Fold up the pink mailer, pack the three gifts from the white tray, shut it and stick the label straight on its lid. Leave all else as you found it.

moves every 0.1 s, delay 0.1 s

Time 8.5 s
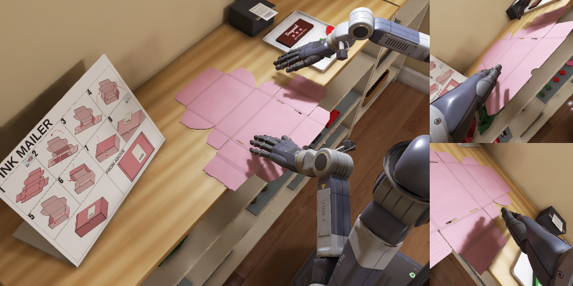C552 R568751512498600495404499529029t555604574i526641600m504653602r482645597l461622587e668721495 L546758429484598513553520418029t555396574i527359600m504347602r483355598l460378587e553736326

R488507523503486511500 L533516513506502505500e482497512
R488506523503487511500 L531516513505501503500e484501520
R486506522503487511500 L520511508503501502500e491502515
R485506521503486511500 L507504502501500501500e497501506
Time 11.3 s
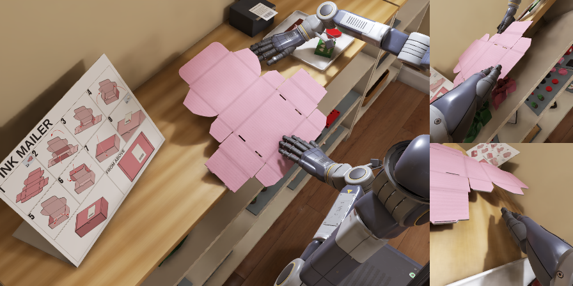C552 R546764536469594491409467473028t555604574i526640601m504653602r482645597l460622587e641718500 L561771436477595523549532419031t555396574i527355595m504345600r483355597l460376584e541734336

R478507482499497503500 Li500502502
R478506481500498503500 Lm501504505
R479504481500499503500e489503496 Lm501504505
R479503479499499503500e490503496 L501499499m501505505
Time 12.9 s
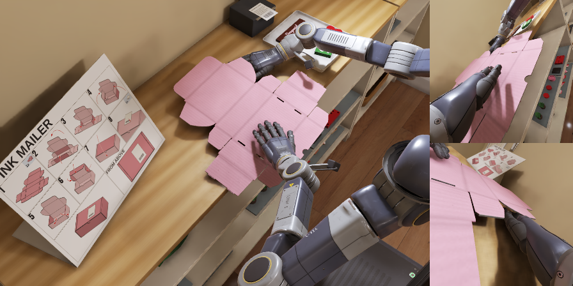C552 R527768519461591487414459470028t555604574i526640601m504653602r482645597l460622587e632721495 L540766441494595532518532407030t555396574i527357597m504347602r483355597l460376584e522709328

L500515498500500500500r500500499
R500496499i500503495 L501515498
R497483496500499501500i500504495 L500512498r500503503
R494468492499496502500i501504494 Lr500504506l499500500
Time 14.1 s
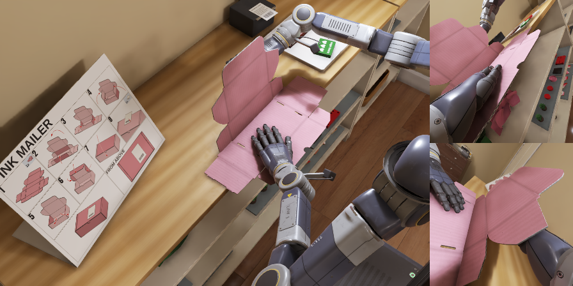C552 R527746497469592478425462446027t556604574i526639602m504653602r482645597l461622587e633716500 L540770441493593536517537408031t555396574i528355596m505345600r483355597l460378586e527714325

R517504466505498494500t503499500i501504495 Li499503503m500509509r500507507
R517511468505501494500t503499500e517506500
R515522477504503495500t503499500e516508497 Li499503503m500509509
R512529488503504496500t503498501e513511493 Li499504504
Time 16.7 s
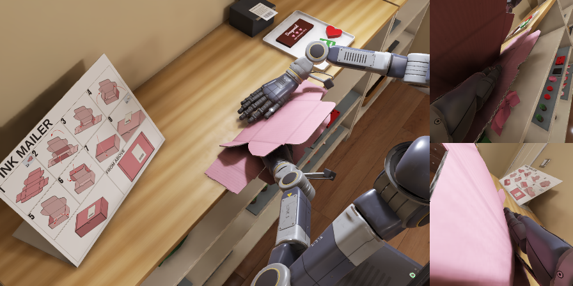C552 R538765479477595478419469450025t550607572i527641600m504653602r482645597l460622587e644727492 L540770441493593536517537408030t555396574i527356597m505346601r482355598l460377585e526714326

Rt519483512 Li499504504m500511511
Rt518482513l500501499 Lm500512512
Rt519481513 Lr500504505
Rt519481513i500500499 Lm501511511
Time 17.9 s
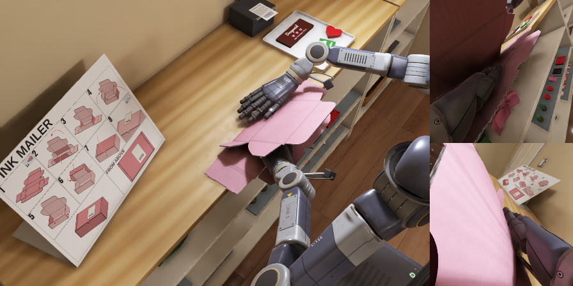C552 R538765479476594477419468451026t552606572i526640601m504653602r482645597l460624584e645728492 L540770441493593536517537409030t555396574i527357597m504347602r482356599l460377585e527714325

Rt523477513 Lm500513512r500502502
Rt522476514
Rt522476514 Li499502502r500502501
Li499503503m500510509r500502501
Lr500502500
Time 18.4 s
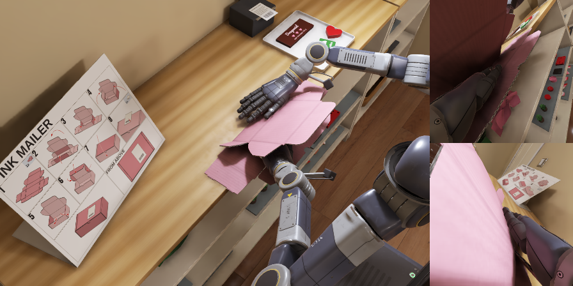C552 R538765480477595477418468452026t553606572i526640601m504653602r482645597l460624584e645728492 L540770441493593536516537409029t555396574i527357598m504347603r482356599l460377585e527714325

Rt522476515 Li499502502r500501499
Rt521476515 Lr500500498
Rt520477515 Li499502502r500502500
Lr500501499
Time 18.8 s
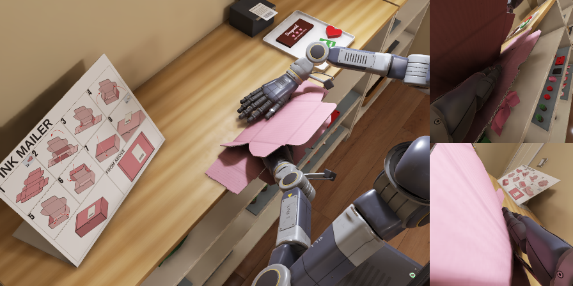C552 R538765479476594477419468452027t554605573i526640601m504653602r482645597l460624584e645728492 L540770441493593536516537408030t555396574i527356597m505346601r483356596l460377585e527714325

Rt519478514 Lr500501500
Rt518478514
Rt518479514 Lm499511511r499501502
Rt519479514
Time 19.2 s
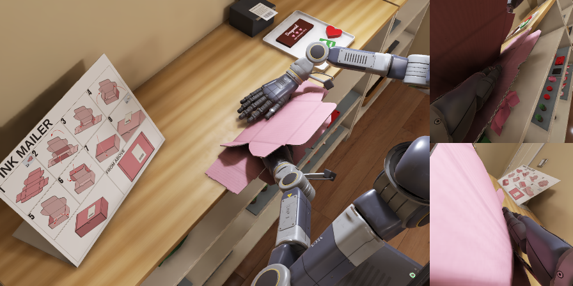C552 R538765479477595477419468451026t554606572i526640601m504653602r482645597l460624584e645728492 L540770441493593536516537408030t555396574i527356596m505346601r482356596l460377585e527714325

Rt518479514
Rt518480514 Lr500501502
Rt517480515
Rt516480515 Lr500501503
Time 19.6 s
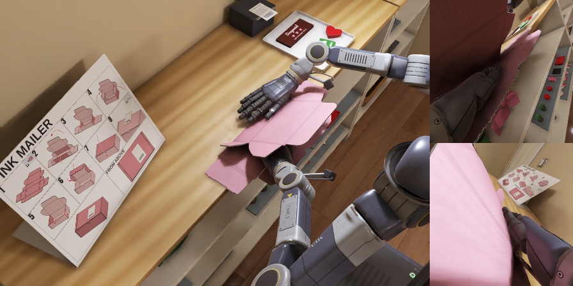C552 R538765479477594477419468451026t554605572i526640601m504653602r482645597l460624584e645728492 L540770441493593536516537408030t555396574i527356596m505346601r482356597l460377585e527714325

Lm498511512r500502504
Rt516481514 Lr500502503
Lm498512512r500501502
Lm498510510
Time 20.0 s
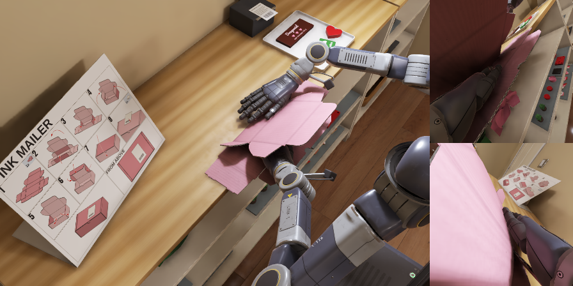C552 R538765479476595477419468451026t553606572i526640601m504653602r482645597l460624584e645728492 L540770441493593536516537408030t555396574i527357597m505346602r482355598l460377585e527714325

Lr500501501
Rt516481515 Lr500501501
Lm498511510
Rt515481515 Lr500501500
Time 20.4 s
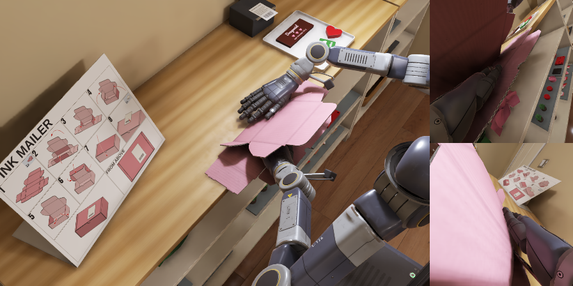C552 R538765479476594477419468451026t553606573i526641601m504653602r482645597l460624584e645728492 L540770441493593536516537408030t555396574i527357597m504346602r482355597l460377585e527714325

Lm498511511
Lr500502502
hold
Lm499512512r501502503
Li500503504
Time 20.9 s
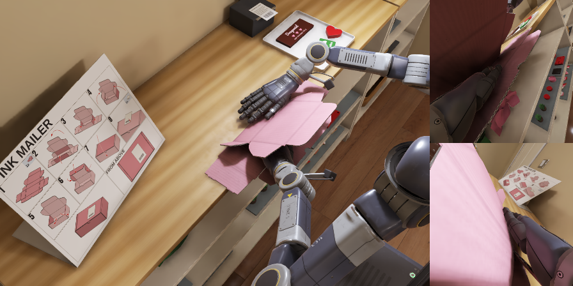C552 R538765479476595478419468450026t552606572i526641601m504653602r482645597l460624584e645728492 L540770441493593536516537408030t555396574i526356597m504346602r482355597l460377585e526714325

hold
hold
Li499502502
Lm498512511
hold
Li499503503
Rt515481515
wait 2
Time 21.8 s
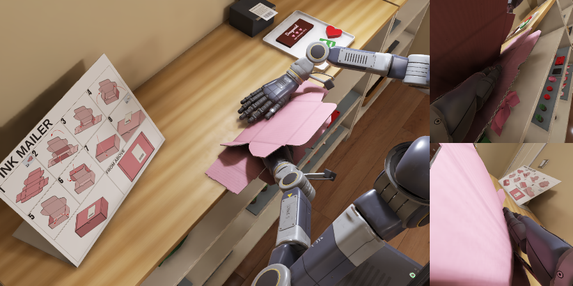C552 R538765479476595478419468450026t552606572i526641601m504653602r482645597l460624584e645728492 L540770441493593536516537408030t555396574i527357597m504347602r482355598l460377585e527714325

Rt515482514
hold
Li500502503m498512512r500502501
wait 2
Li500501501r500503503
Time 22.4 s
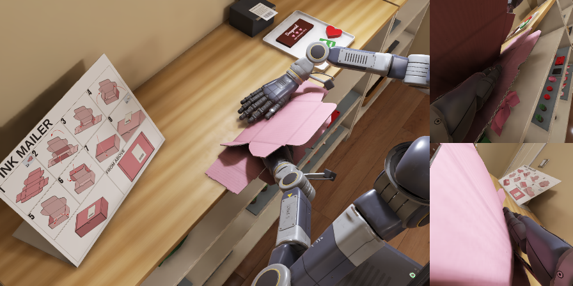C552 R538765479477595478419468450026t552606572i526641600m504653602r482645597l460624584e645728492 L540770441493593536516537408030t555396574i527356597m504346602r482356597l460377585e527714325

Li500502502r500502503
Li500501501
Li500502502
hold
Lr500501502
Li499503502
hold
Lr500501500
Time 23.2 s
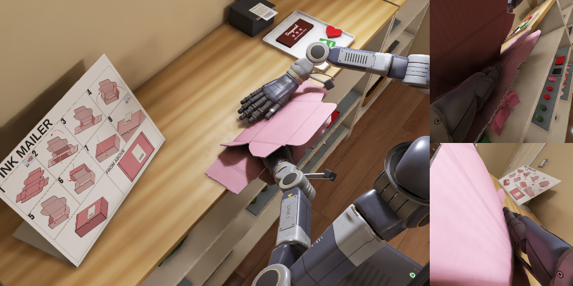C552 R538765479477595478419468450026t552606572i526641600m504653602r482645597l460624584e645728492 L540770441493593536516537408030t555396574i527357596m504346602r482355598l460377585e527714325

Li500503504r500501501
Li500503503
Rt514482514 Li500503504r500502502
hold
hold
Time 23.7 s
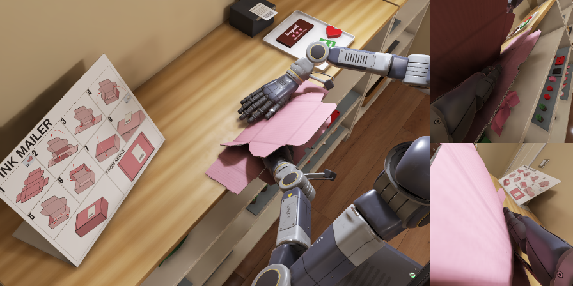C552 R538765479477595478419469450026t552606572i526641600m504653602r482645597l460624584e645728492 L540770441493593536516537408030t555396574i527357597m504346602r482355597l460377585e527714325

R505518497
R501508500t514483514 Li500502503
R496496504509495499500t514483514e493489510
R494487506e491484513
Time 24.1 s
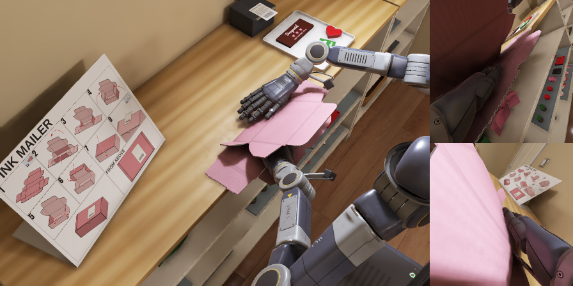C552 R538763480478595479419470449029t555603576i526641600m504653602r482645597l460624584e643726494 L540770441493593536516537409030t555396574i527356597m504347602r482355597l460377585e527714325

R493480507506496501500t510487509e491484512 Li500502502
R493474507504495502500t509490505 Li500501501
R493471507502496502500t507495501 Lm497512512
R493477510500498503500t501502497 Li500502502
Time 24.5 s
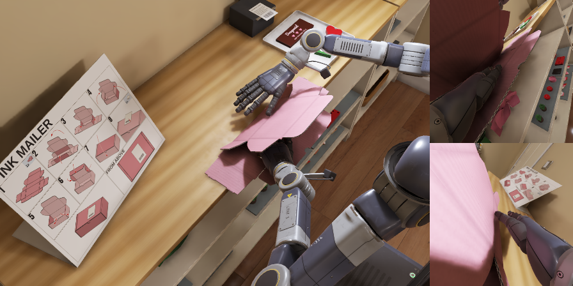C552 R534754483479596483422473444042t564590586i526641600m504653602r482645597l460624584e639719499 L540770441493593536516537408030t555396574i527356597m504347602r482355597l460377585e527714325

R493484515499499504500t503502496
R493488517498499504500t498504496
R493489518498500504500t496505497
R495494519498502503500t492509494
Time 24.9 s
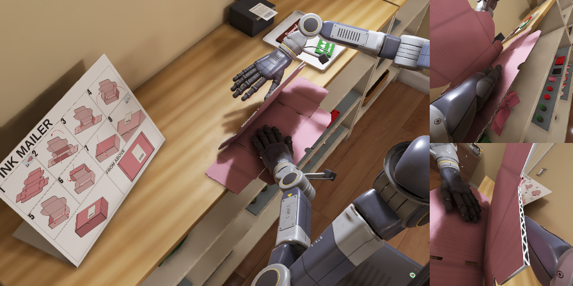C552 R531747489474595481424468443038t565594582i526641600m504653602r482645597l460624584e636717500 L540770441493593536516537408030t555396574i527357597m504346602r482355597l460377585e527714325

R497499521499503502500 Lm498512511
R498501522499504502500t495505496i500500499
R499502522499505501500t496503498
R499502522499505501500i500500499e499496502
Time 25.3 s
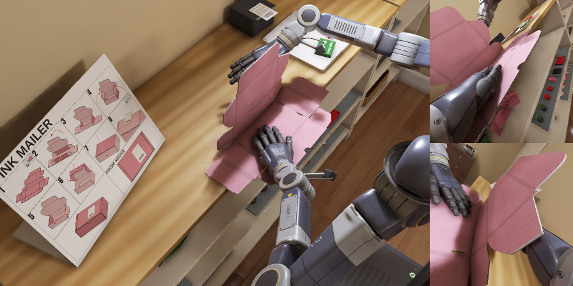C552 R529746499470593480423464448029t557602576i526640601m504653602r482645597l460624584e635716500 L540770441493593536516537408030t555396574i527357597m504347602r482355597l460377585e527714325

R498502520500505501500t499501499i501504495e499495503
R499502512500503501500
R500501504
hold
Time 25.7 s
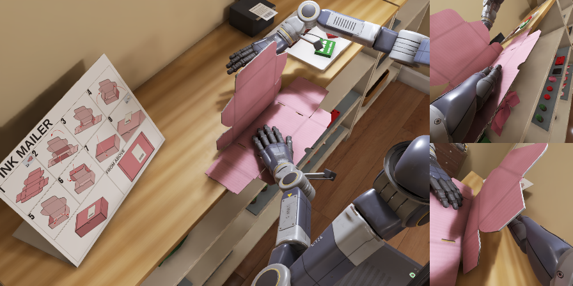C552 R529746506468593481420462453028t556604575i527640601m504653602r482645597l460624584e634715501 L540770441493593536516537408030t555396574i527357597m504347602r482355597l460377585e527714325

hold
R514502516501502498500 L497497497494500498500
R528504532503504495500 L496486496493502498500
R534503539503504495500i500503496 L496479498494503499500m498511510r500500501
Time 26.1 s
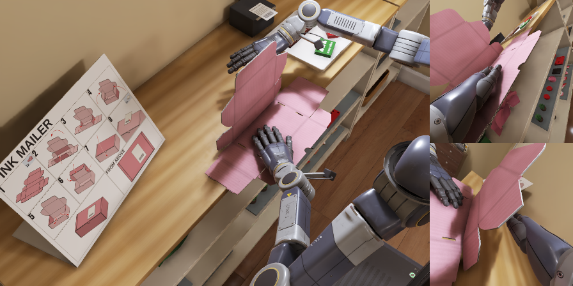C552 R533747511469594483419465454028t556604575i527640601m504653602r482645597l460624584e638714502 L539768441494594534516535407028t555396574i527358598m504350606r482356599l460377585e522707327

R534500538503502495500e514488509 L498477498495504499500i500499499m499508507r500499499
R534495538503500495500e510483510 L503477495498509499500m500496497r500499499
R533492538503499495500e504481510 L508480492501514500500i500499498m501490491
R532492537503498495500e501480509 L509482491503516500500i500499499m502490491
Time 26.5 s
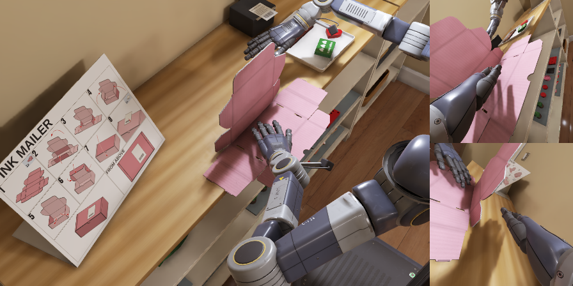C552 R548747528476596487415473454028t556604575i526640601m504653602r482645597l460624584e643708506 L539758439498595530505530405025t555396574i527357598m503356611r482355598l460377585e514689330

R532491532503498495500e501480510 L509483491503516499500m502493493
R531485506503497493500 L509483490505515499500
R530478477504496492500 L511482489507514499500m500499498
R529475463505496492500 L513483487510512498500
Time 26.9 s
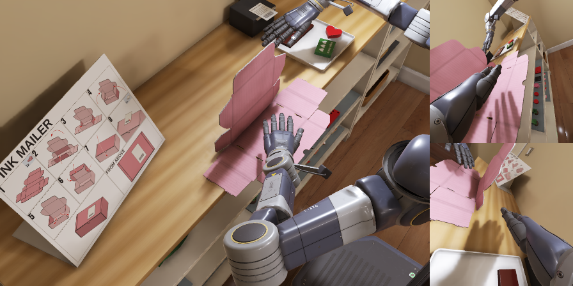C552 R562741536486599491415483450028t556604575i526640601m504653602r482645597l460624584e651704508 L544751436507593536483537409030t555396574i527356597m505347602r482355598l460377585e514676327

R527476464505496493500e529496500 L514485485512509497500
R516486477503497495500 L514487485514506496500
R505496492 L513489488514505495500
R500500499 L508494493509503497500
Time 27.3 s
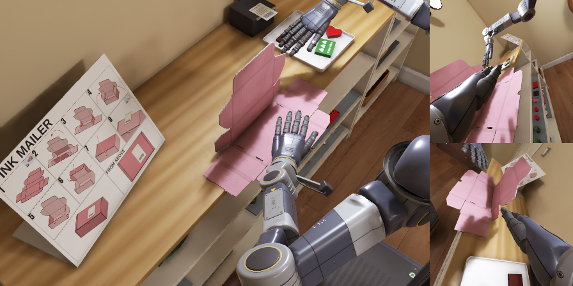C552 R571733524494600497417494445028t556604575i526640601m504653602r482645597l460624584e659703508 L550743430516584552474554420030t555396574i527356597m504347602r482355598l460377585e522683314

hold
hold
hold
hold
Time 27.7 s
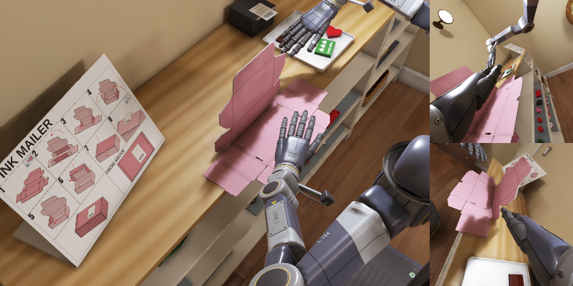C552 R571734524495600496417493445028t556604575i526640601m504653602r482645597l460624584e659703508 L551743429519581556474559423030t555396574i527356597m504347602r482355598l460377585e523684312

hold
R500499499
L501499499
R501499499
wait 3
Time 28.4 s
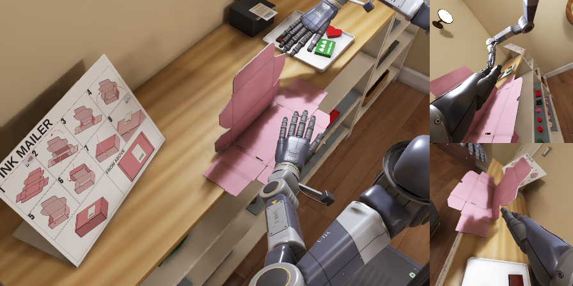C552 R571733524494600496417493445028t556604575i526640601m504653602r482645597l460624584e659703508 L551742429519581556474559423030t555396574i527356597m504347602r482355598l460377585e523684312

Rt503499501i500501498l500501499
Rt518482510i500494506m501495504r501491508l500499500
Rt521454529i499481516m502479516r502453523l502478516
Rt500426542i498474518m502468518r506411505l511437517
Rt457412539i498475514m502470514r507413465l517421486
Rt444430521m501478508r505448450l514444461
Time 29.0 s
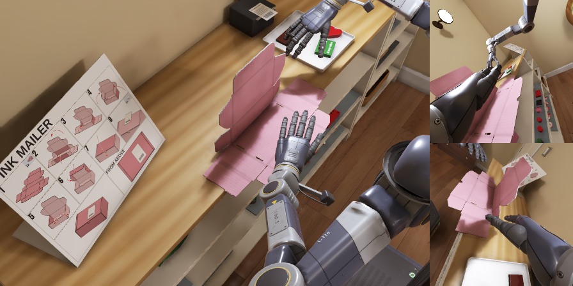C552 R571733524495600496417493445061t571545612i525616620m506626620r487570614l467577604e659703508 L551742429519581556474559423030t555396574i527356597m504347602r482355598l460377585e523684312

Rt454460504m500485504l511480462
Rt482484498l505498483
Rt491493498i500503499r500500494l501500495
Rt496496499l500500498 Lt503502501i500502502m500500501
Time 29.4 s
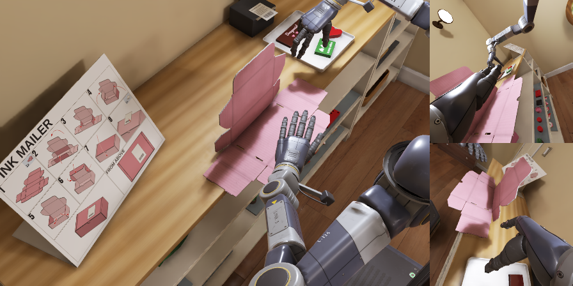C552 R571733524494600496417493445096t519491624i523602625m506607625r490540570l479539561e659703508 L551742429519581556474559423030t555396574i527356597m504347602r482355598l460377585e523684312

Rr500500498 Lt518518511i499508509m500506507r500509508l500501502
Lt522546529i498522520m501521516r502547523l502518514
Lt501573543i498531523m502529518r506590505l511561515
Lt458588539i498523515m502537514r507587464l517579484
